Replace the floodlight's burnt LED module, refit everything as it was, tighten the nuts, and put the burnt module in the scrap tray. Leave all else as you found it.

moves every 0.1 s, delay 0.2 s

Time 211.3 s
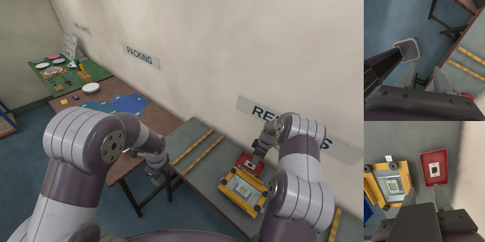C544 R595681366500600500564500577048e574576318 L477661332500600500546500589047e463548291

done
